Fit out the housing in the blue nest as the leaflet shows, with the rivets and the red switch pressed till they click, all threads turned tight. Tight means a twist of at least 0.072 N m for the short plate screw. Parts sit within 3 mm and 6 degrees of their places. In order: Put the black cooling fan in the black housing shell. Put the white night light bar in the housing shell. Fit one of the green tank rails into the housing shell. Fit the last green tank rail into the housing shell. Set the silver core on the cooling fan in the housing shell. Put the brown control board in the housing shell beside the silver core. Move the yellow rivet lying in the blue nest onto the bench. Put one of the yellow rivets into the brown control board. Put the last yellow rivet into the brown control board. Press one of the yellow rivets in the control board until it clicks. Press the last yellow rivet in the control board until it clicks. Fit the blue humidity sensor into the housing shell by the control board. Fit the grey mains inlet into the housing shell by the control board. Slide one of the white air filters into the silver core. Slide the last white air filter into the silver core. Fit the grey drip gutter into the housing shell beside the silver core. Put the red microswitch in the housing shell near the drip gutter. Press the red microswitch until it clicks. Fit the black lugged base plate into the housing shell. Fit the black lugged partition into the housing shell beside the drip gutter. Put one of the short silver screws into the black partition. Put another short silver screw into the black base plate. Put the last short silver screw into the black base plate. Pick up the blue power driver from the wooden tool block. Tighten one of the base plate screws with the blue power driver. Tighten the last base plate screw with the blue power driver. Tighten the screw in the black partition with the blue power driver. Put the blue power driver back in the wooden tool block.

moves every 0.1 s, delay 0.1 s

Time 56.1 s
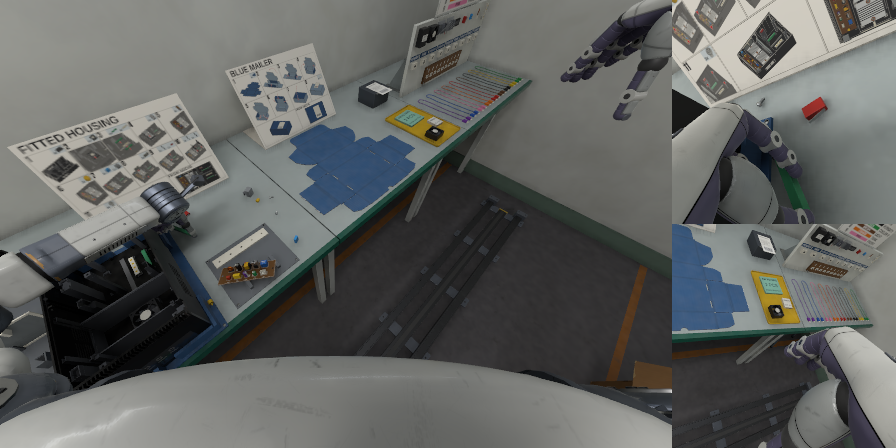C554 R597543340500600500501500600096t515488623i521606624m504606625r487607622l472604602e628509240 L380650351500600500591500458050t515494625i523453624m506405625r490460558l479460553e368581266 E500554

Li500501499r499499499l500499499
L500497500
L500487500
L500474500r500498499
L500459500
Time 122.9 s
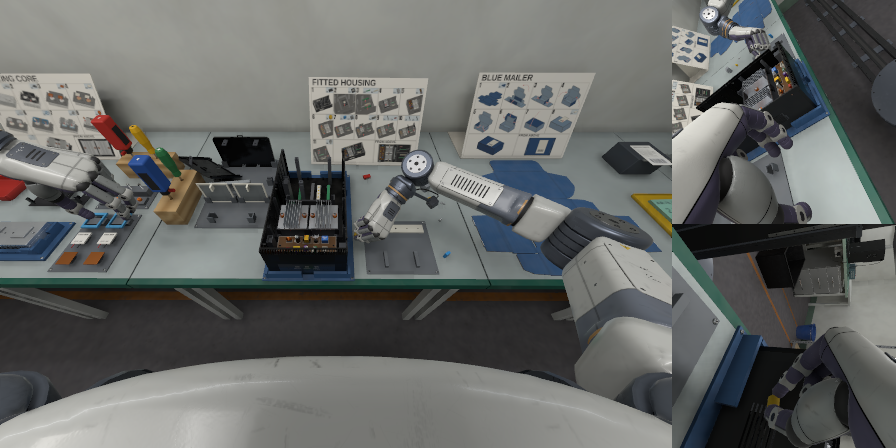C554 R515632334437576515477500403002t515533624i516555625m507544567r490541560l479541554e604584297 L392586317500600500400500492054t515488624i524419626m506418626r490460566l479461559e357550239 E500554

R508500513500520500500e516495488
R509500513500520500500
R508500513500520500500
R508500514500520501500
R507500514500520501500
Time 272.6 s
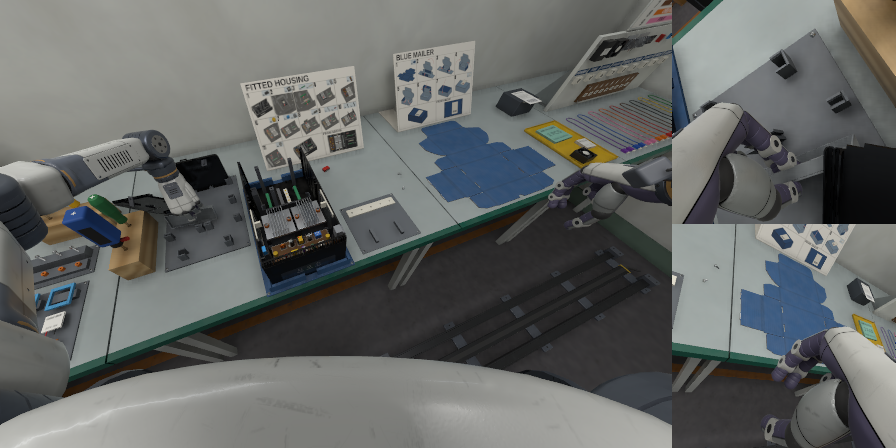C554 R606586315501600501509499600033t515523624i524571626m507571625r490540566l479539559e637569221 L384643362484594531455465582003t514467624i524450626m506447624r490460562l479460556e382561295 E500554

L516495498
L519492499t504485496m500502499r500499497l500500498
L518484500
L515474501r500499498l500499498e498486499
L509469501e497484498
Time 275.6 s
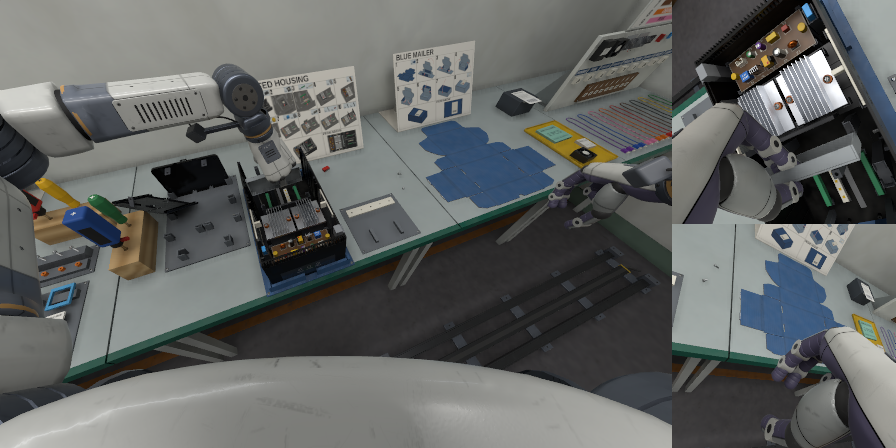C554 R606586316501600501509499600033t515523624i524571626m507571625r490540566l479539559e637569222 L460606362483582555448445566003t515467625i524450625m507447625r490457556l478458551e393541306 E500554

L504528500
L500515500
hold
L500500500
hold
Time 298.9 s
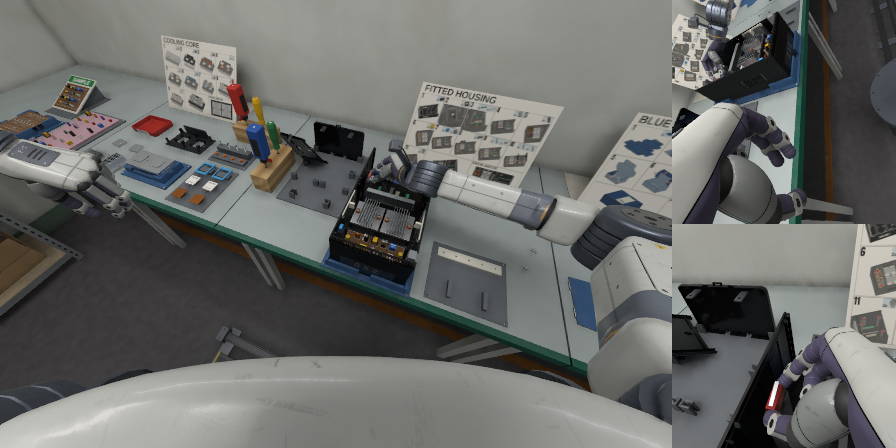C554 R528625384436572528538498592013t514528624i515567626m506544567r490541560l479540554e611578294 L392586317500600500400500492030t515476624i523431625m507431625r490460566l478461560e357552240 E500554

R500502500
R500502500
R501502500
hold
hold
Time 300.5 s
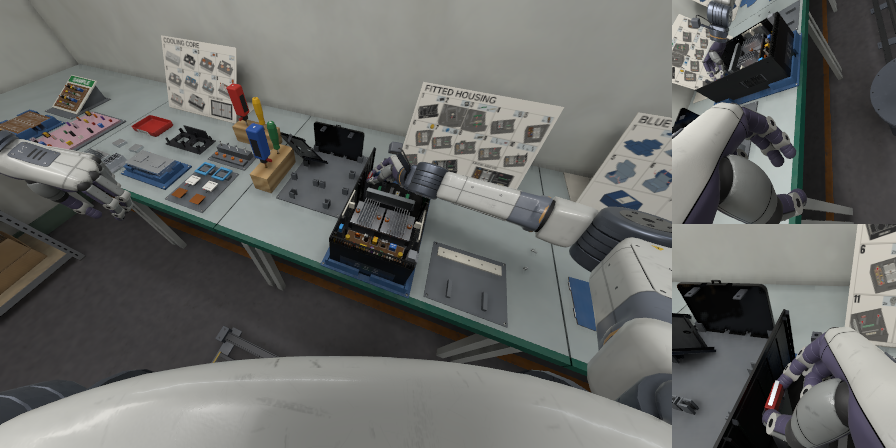C554 R528626384436572528538498592013t515528624i515566626m506544566r490542558l478541553e611579294 L392586317500600500400500492030t515476624i523431625m507431625r490460566l478461560e357552240 E500554

Rt500497500i500504500
Rt499495500i500505500r500500501
Rt499493500i500505500m500499503r500500502l500500502
Rt499494500m500500505r500500503
Rt500498500i500501500m500500506r500500504
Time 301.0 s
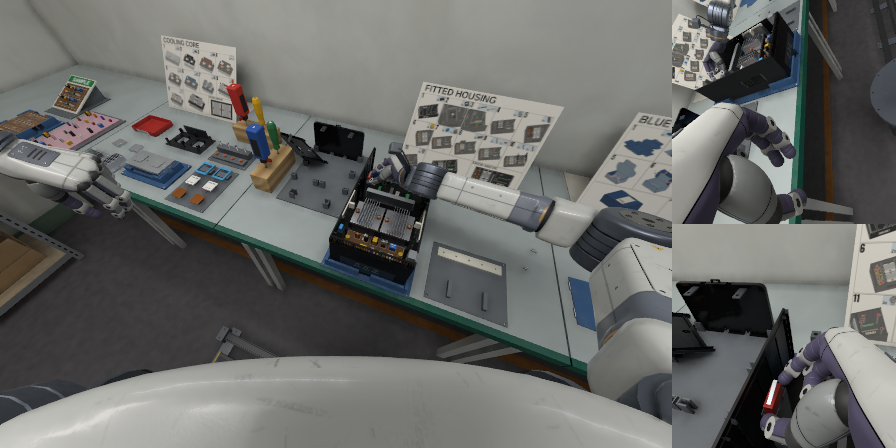C554 R528626384436572528538498592019t516524625i515571626m506544567r490541560l478540554e611579294 L392586317500600500400500492030t515476624i523431625m507431625r490460566l478461560e357552240 E500554

R499499500l500500502
R499494500t500501500r500500502
R500488500m500500501r500500502
R501481500m500500501l501500502
R500476498r500499501e504485502
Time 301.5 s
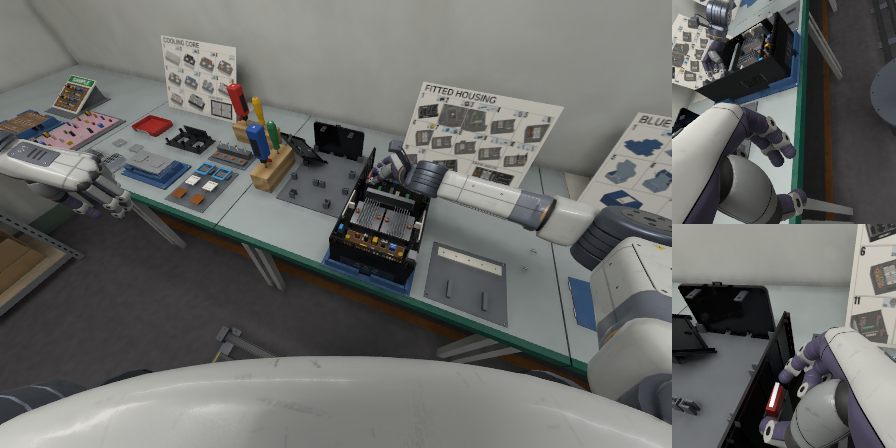C554 R528624384436572528538498592023t515520624i515573626m506543573r490541565l478540557e611578294 L392586317500600500400500492030t515476624i523431625m507431625r490460566l478461560e357552240 E500554

R499471493r500499501
R500472487l500499501
R500479483
R500486484
R500494489
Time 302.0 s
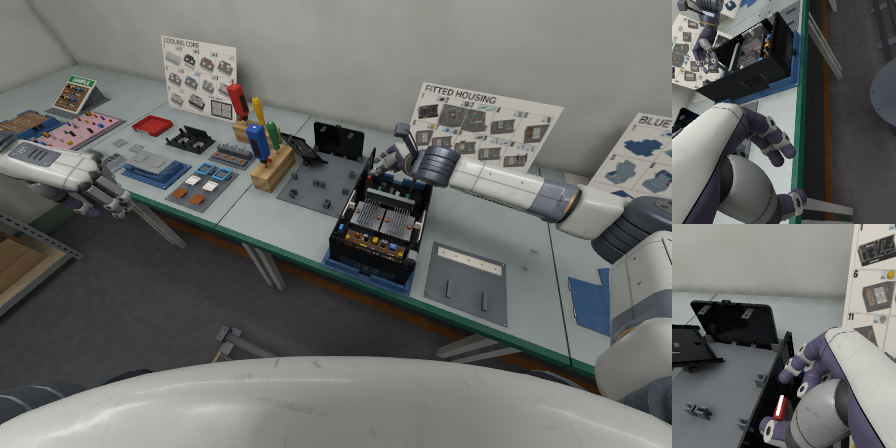C554 R528612380436572528539498592023t515521624i515573626m506543574r490540566l478539559e615572293 L392586317500600500400500492030t515476624i523431625m507431625r490460566l478461560e357552240 E500554

hold
hold
hold
Rt504502500i500502500m500500501
Rt529516497i500521498m499500514r500500505l501500501
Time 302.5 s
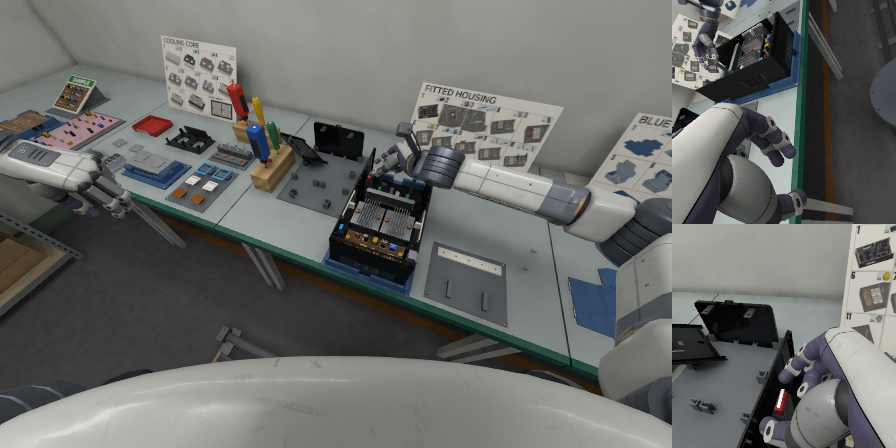C554 R528611377436572528538498592023t515521624i515573626m506543574r490540566l478539560e616572292 L392586317500600500400500492030t515476624i523431625m507431625r490460566l478461560e357552240 E500554

Rt548537485i503545491m497529546r498510535l500500514
Rt546555468i507557478m497582544r494552553l492523541
Rt519562457i509543477m499601513r493596529l482564537
Rt492550462i508523482m501574485r495587499l478580508
Rt484528480i505511490l487558484
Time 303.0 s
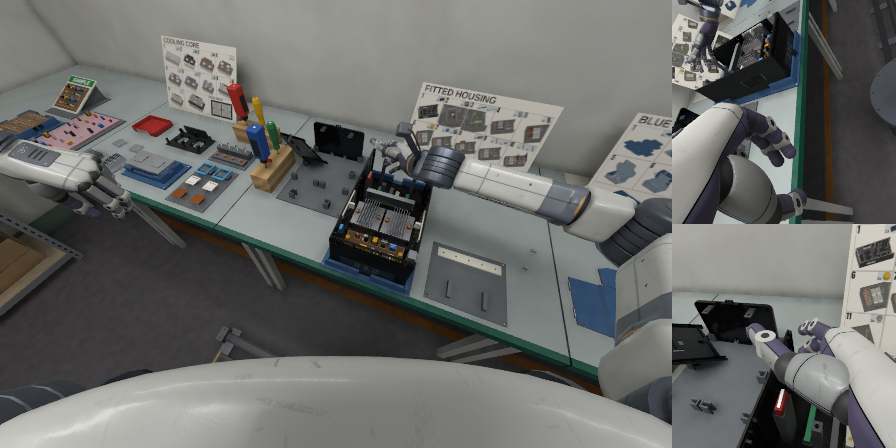C554 R528611377436572528538498592033t572586586i523636604m503633618r483613619l466581606e616572292 L392586317500600500400500492030t515476624i523431625m507431625r490460566l478461560e357552240 E500554

Rt491507496i501501499m500506495l497522485
Rt498493506i494478518m499480512r500495504l501504496
Rt495478513i491445529m499433515r502456516l502484511
Rt484466512i492420522m501405482r505414496l511441512
Rt471457502i497435508m503425456r507416459l517423482
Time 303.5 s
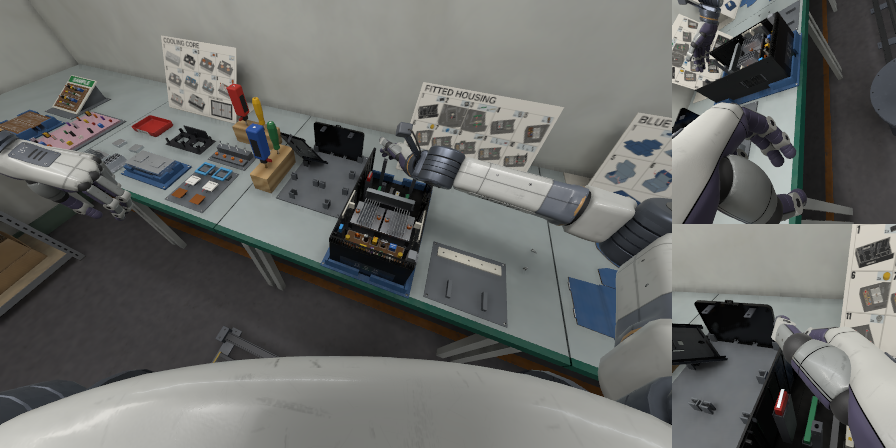C554 R528611377436572528538498592000t554588585i518604624m503599625r484608619l460609596e616572292 L392586317500600500400500492030t515476624i523431625m507431625r490460566l478461560e357552240 E500554

Rt472464494i501461497m502466458r505453447l514442463
Ri501489498m501493481l510480463
Rt491489498i500498499m500498493r500499489
Rt498497499i500498500m500500495l501501493
R499500501500500498500t498497498i500495499
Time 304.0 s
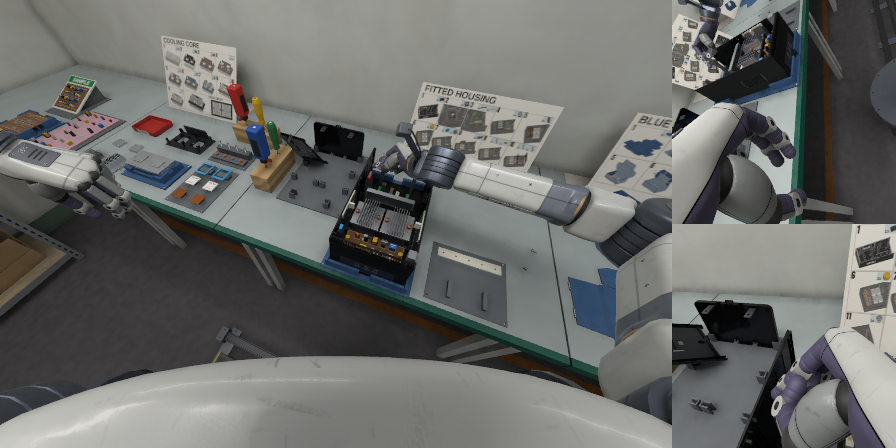C554 R528611377436572528538498592000t523546582i517552626m506543577r490540567l478539561e616572292 L392586317500600500400500492030t515476624i523431625m507431625r490460566l478461560e357552240 E500554

R499500502499500494500l500500499
R498499503498501490500t498499499
R497498505497501486500e487487517
R496498506496501484500e483485520
R495498507496501483500e480486521
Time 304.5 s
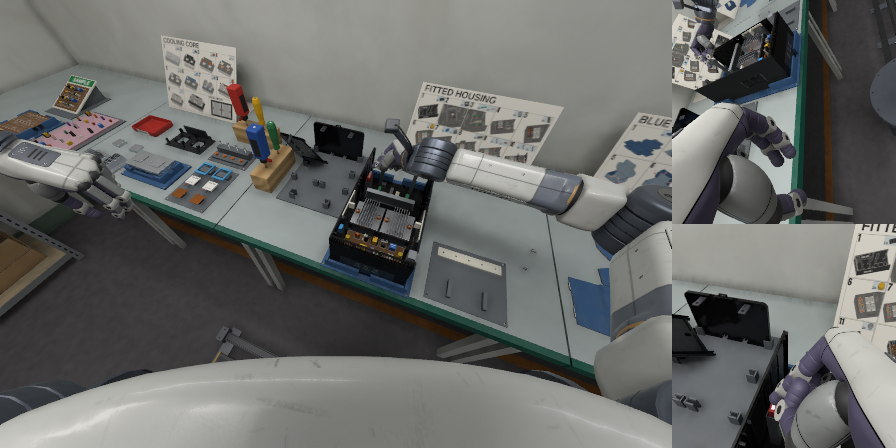C554 R528611378446580527539496592000t521544580i517547624m506544575r490540567l478539560e613569296 L392586317500600500400500492030t515476624i523431625m507431625r490460566l478461560e357552240 E500554

R496499507496502482500e478486521
R496499506496502482500
R496499507496502482500
R495499507496502482500
R496501506496502482500
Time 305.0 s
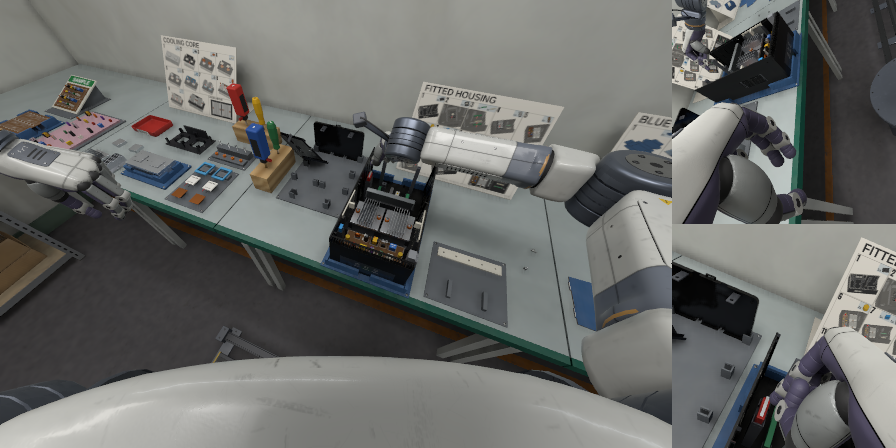C554 R527610382475595521539490591000t521544580i517547624m506544575r490540567l478539560e602562306 L392586317500600500400500492030t515476624i523431625m507431625r490460566l478461560e357552240 E500554

R496504506496501483500
R497510504497501487500
R498517503499501493500
R500517501500501497500e495503502
R501511500e498500501
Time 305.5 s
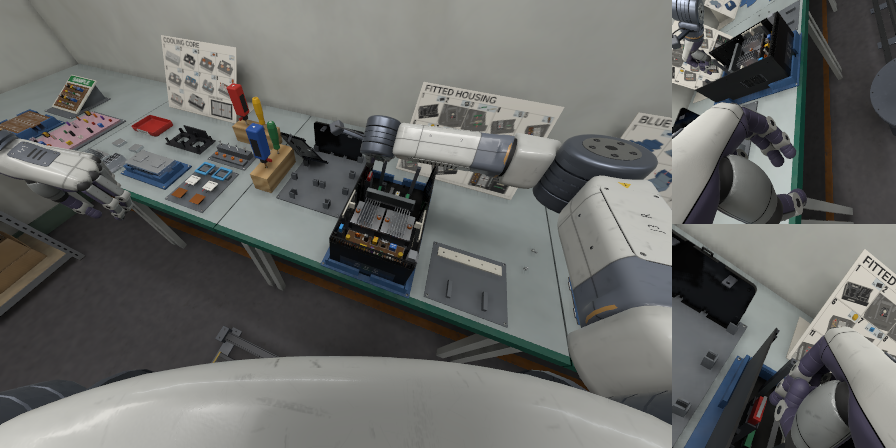C554 R526615384497599517539486591000t521544580i517547624m506544575r490540567l478539560e591560312 L392586317500600500400500492030t515476624i523431625m507431625r490460566l478461560e357552240 E500554

R501501500500500500500e500499500
R500500499
hold
R500501500
R500505501
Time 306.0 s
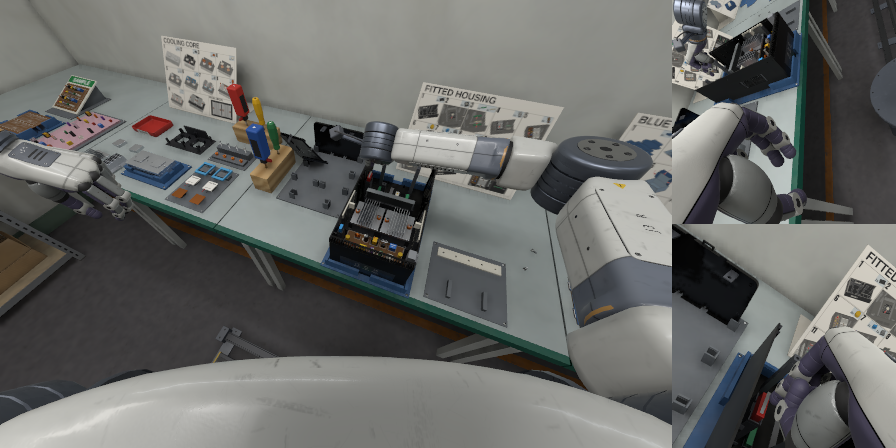C554 R526617384497599516539486591000t521544580i517547624m506544575r490540567l478539560e591561312 L392586317500600500400500492030t515476624i523431625m507431625r490460566l478461560e357552240 E500554

R500509500
R500512500
R500512500500500501500
R500510500
R500506500
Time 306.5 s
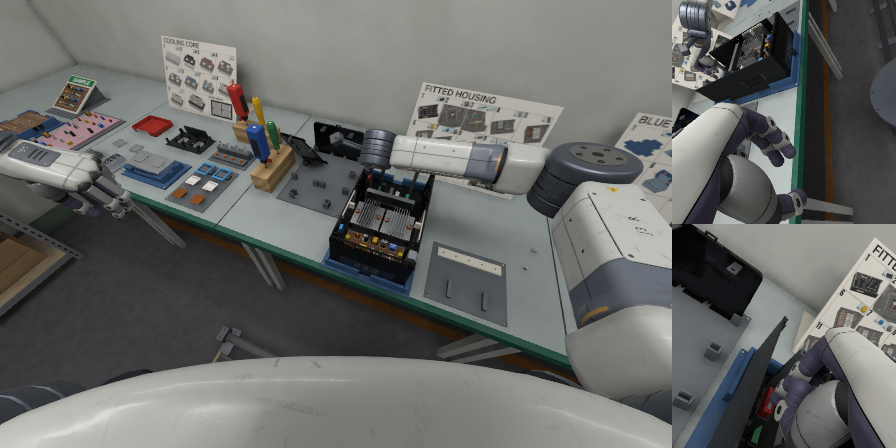C554 R526621384497599516539486591000t521544580i517547624m506544575r490540567l478539560e590563312 L392586317500600500400500492030t515476624i523431625m507431625r490460566l478461560e357552240 E500554

R500504500
R500505500
R500506500
R500508500i500502501
R501509499
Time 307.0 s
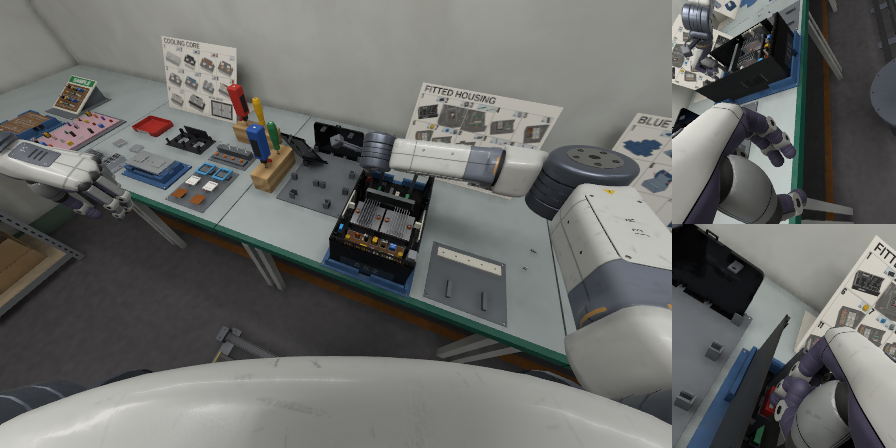C554 R526622384496598517539486591000t521544580i518546624m506544575r490540567l478539560e590565313 L392586317500600500400500492030t515476624i523431625m507431625r490460566l478461560e357552241 E500554

R501510499i499504501
hold
Ri499503501
R500507500
R500504500
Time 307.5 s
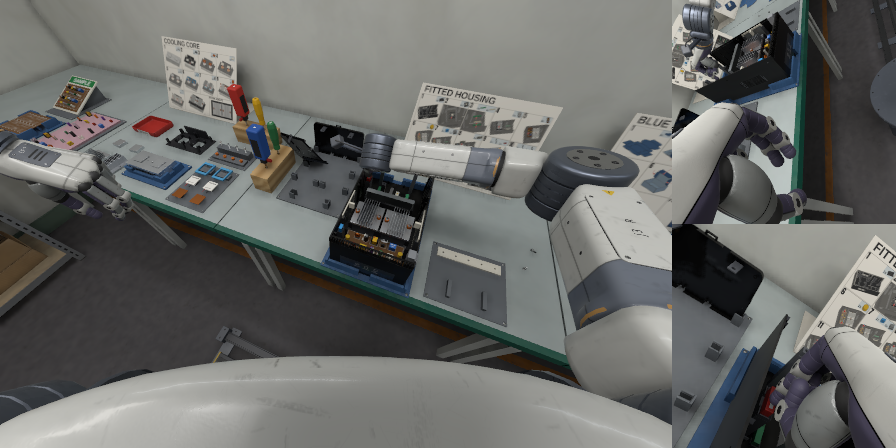C554 R526623384496598518539485591000t521544580i517546624m506544575r490540567l478539560e590565313 L392586317500600500400500492030t515476624i523431625m507431625r490460566l478461560e357552241 E500554

R500500500
R500497500i499504501
R500493500
R500489500i500501501e501490501
R500487500500500499500i500498500e501489501
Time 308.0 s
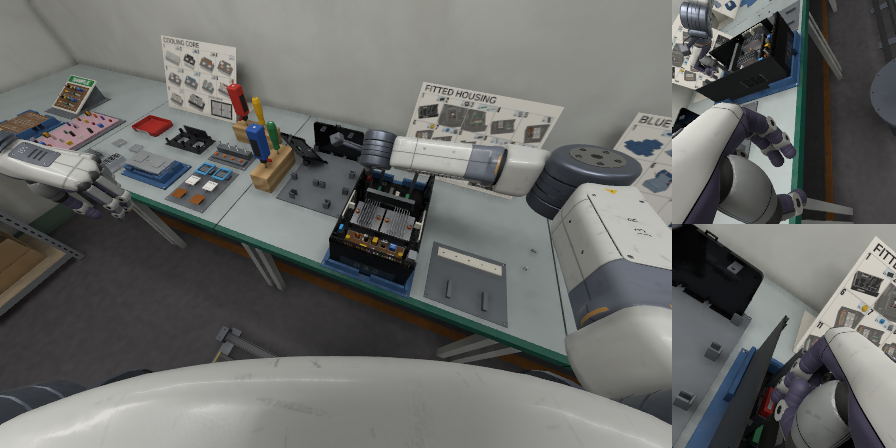C554 R526621383496599516539486591000t521544580i517550625m506544575r490540567l478539560e591564312 L392586317500600500400500492030t515476624i523431625m507431625r490460566l478461560e357552240 E500554

R500487500
hold
R500497500
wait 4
R500499501
hold
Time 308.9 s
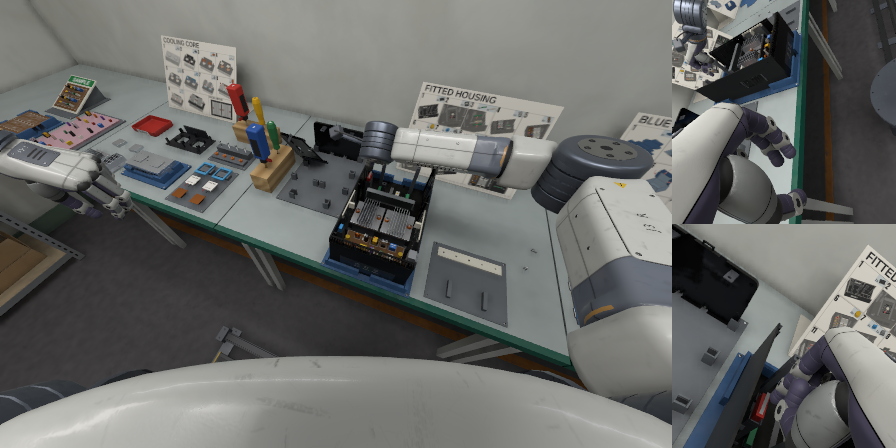C554 R526617383497599516539486591000t521544580i517548624m506544575r490540567l478539560e591561313 L392586317500600500400500492030t515476624i523431625m507431625r490460566l478461560e357552240 E500554

hold
hold
R500505500
R500510500
R500513500
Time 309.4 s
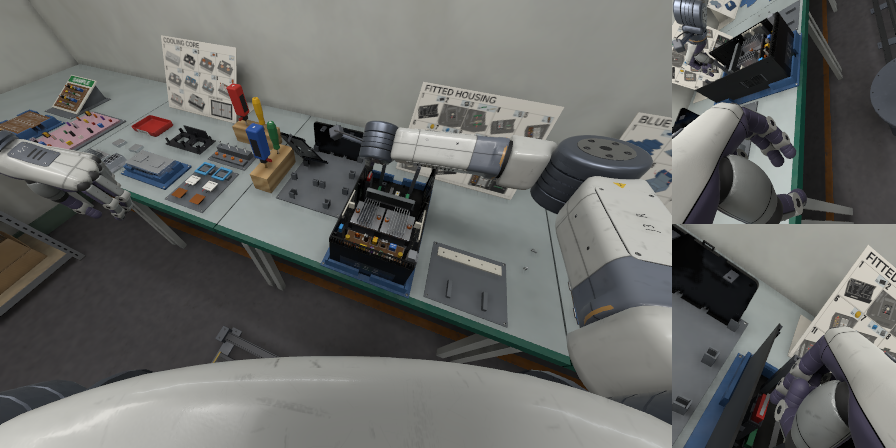C554 R526617384497599516539486591000t521544580i517548624m506544575r490540567l478539560e591561313 L392586317500600500400500492030t515476624i523431625m507431625r490460566l478461560e357552240 E500554

R500512500500500501500
R500510499
R501507499
R500505500
R500505500
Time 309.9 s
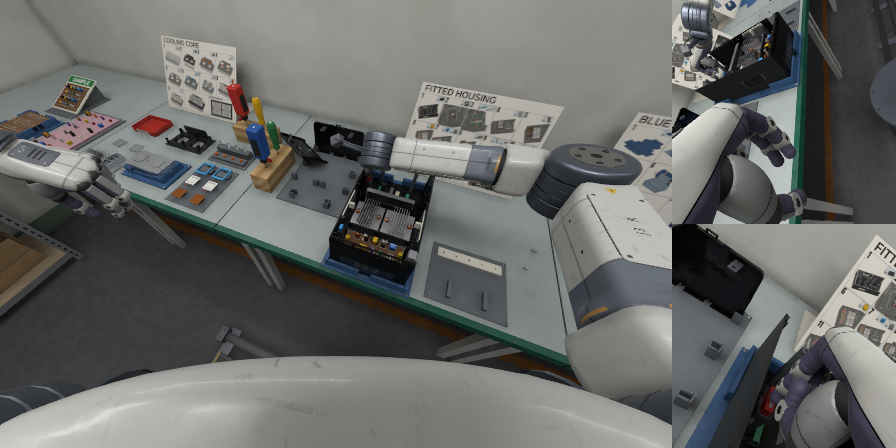C554 R526622383496599516539486591000t521544580i517548624m506544575r490540567l478539560e590564312 L392586317500600500400500492030t515476624i523431625m507431625r490460566l478461560e357552240 E500554

R500506500i500499500
R500508500
R500510500i500501500
R500511499
R499511499
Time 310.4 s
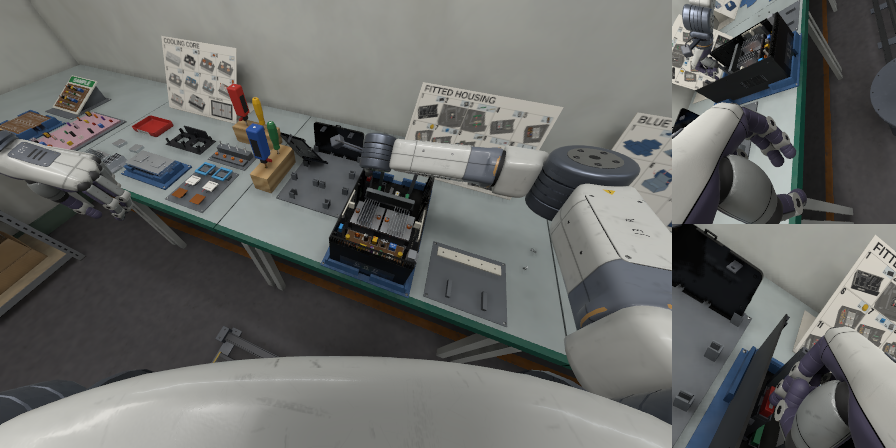C554 R526623384496598518539485591000t521544580i518546624m506544575r490540567l478539560e590565313 L392586317500600500400500492030t515476624i523431625m507431625r490460566l478461560e357552241 E500554

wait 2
R500507500
R499503500
R499499500i499503501
R499495499
R500491499e500493501
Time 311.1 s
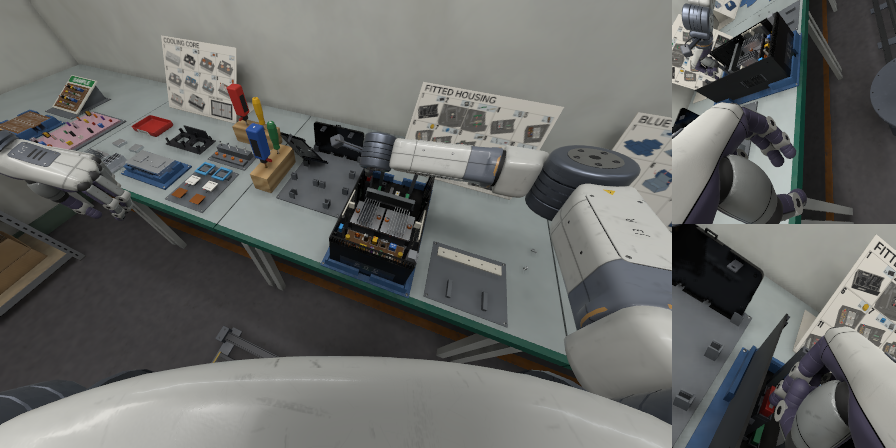C554 R526622384496599517539486591000t521544580i518546624m506544575r490540567l478539560e590565312 L392586317500600500400500492030t515476624i523431625m507431625r490460566l478461560e357552240 E500554

R500488500e501489501
R500487500e500492501
R500488500500500499500i500501500e500493501
R500493500
hold
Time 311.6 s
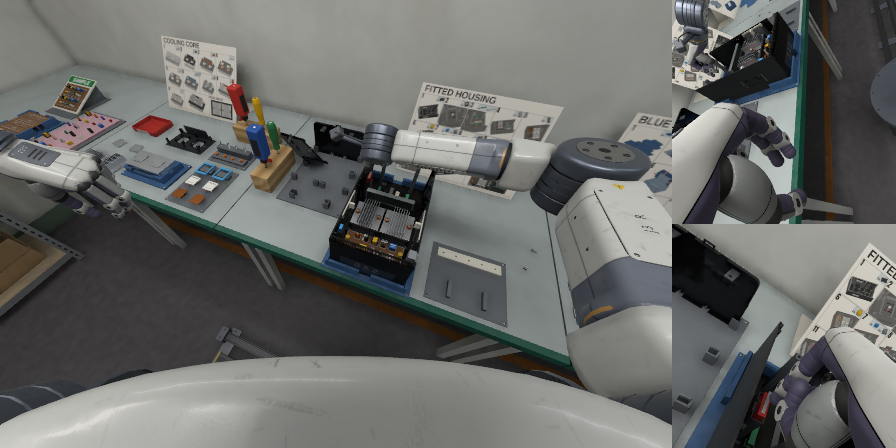C554 R526617383496599517539486591000t521544580i517547624m506544575r490540567l478539560e591561312 L392586317500600500400500492030t515476624i523431625m507431625r490460566l478461560e357552240 E500554

hold
Ri500502501
hold
R500497500
R500492500
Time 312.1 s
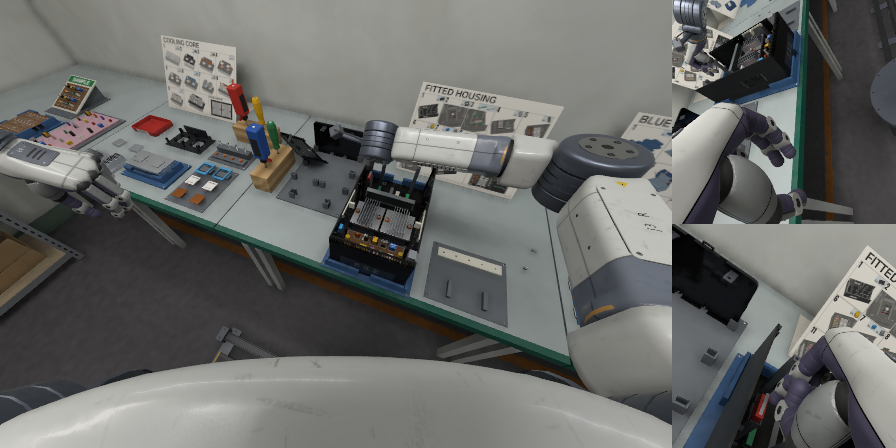C554 R526616383497599516539486591000t521544580i518547624m506544575r490540567l478539560e591560313 L392586317500600500400500492030t515476624i523431625m507431625r490460566l478461560e357552240 E500554

R500488500
R500488500
R500491500
hold
hold
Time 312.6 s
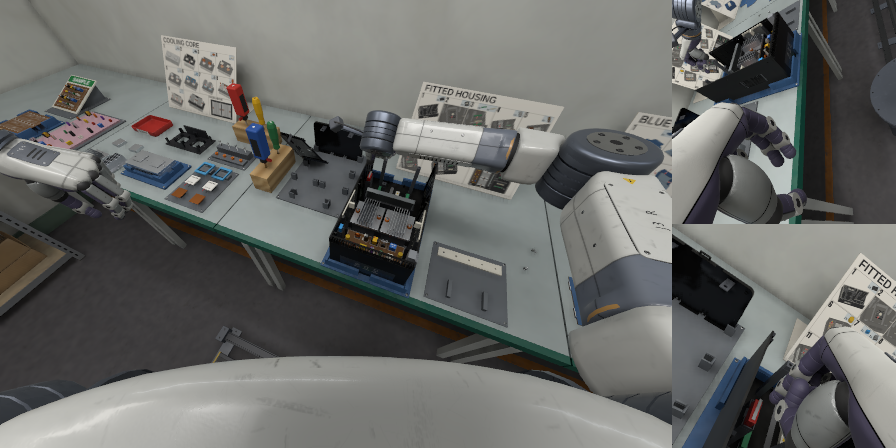C554 R526612384497599517539486591000t521544580i518548624m506544575r490540567l478539560e591558313 L392586317500600500400500492030t515476624i523431625m507431625r490460566l478461560e357552240 E500554

hold
B501501500
B503506500
B506515500
B511527500
R497500501 B516539500
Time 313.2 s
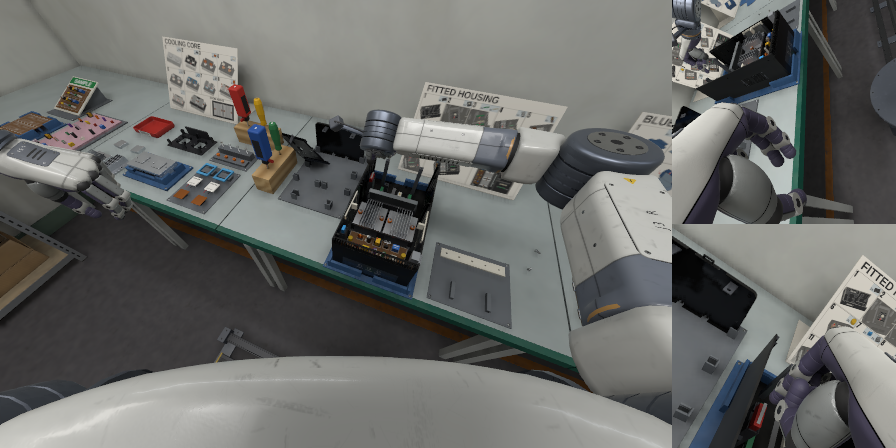C554 R526611384497599517539486591000t521544580i518548624m506544575r490540567l478539560e591558312 L391585317499600500400499492030t515476624i523431625m507431625r490460566l478461560e357552240 E500554

B520549500
B522555500
B524561500
B525562500
B526563500
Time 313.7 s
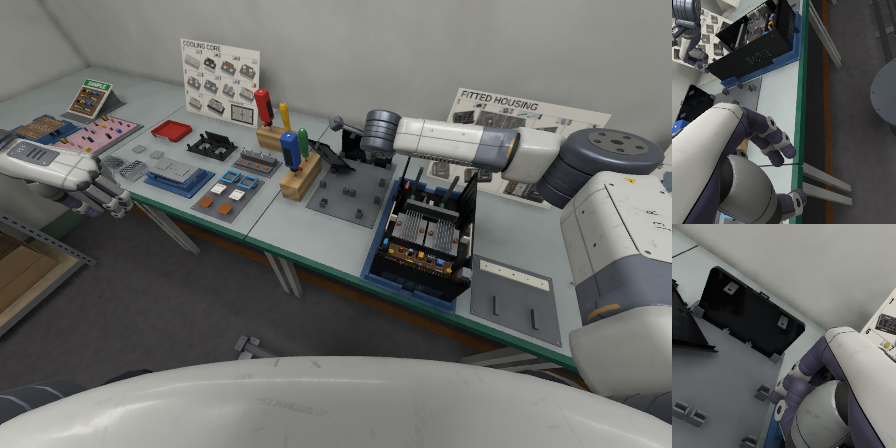C554 R526611384497599516539486591000t521544580i518548624m506544575r490540567l478539560e591558312 L392586317500600500400500492030t515476624i523431625m507431625r490460566l478461560e357552240 E500554

B525562500
B524558500
B521551500
B517543500
B513534500
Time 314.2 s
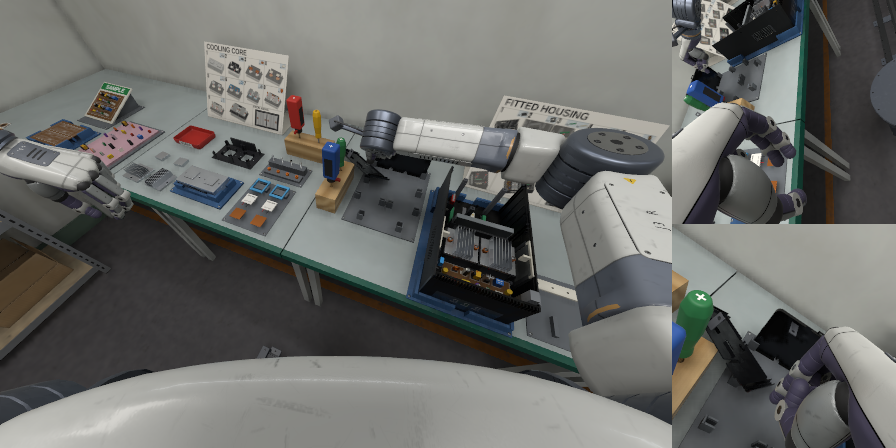C554 R526611383497599516539486591000t521544580i518548624m506544575r490540567l478539560e594558311 L392586317500600500400500492030t515476624i523431625m507431625r490460566l478461560e360552239 E500554

B509522500
B505510500
hold
hold
hold
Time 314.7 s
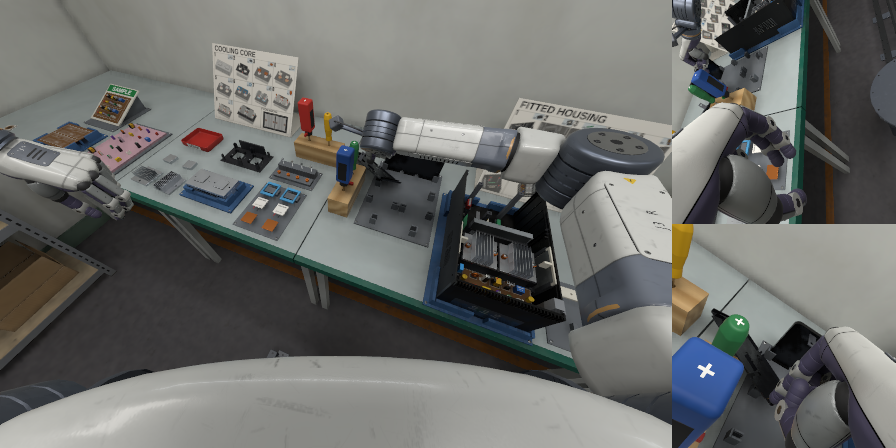C554 R526611383497599516539486591000t521544580i518548624m506544575r490540567l478539560e591558312 L392586317500600500400500492030t515476624i523431625m507431625r490460566l478461560e357552240 E500554

hold
hold
hold
hold
hold
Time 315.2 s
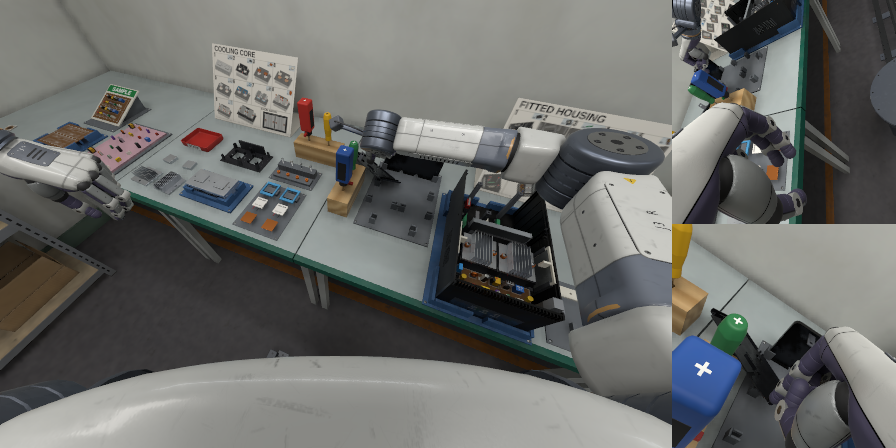C554 R526611384497599516539486591000t521544580i518548624m506544575r490540567l478539560e591558312 L392586317500600500400500492030t515476624i523431625m507431625r490460566l478461560e357552240 E500554

hold
hold
Rt500500501i499502501
Rt500500513i499514504m500500508
Rt497486535i500533505m499508528
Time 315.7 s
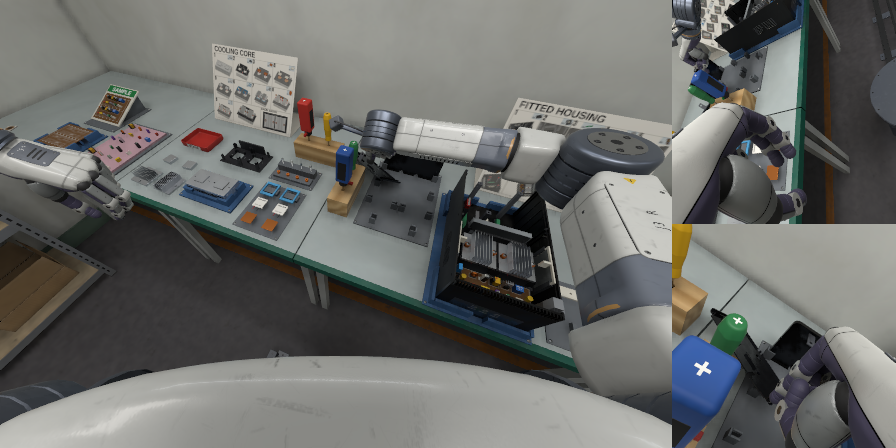C554 R526611384497599516539486591000t521544581i517548625m506544575r490540567l478539560e591558312 L392586317500600500400500492030t515476624i523431625m507431625r490460566l478461560e357552240 E500554

Rt495458541i503547501m499534545l501500500
Rt495447527i505539498m500557539
Rt497462509i505528495m501545521
Rt499481499i504516496m501527503
Rt500493498m501513499
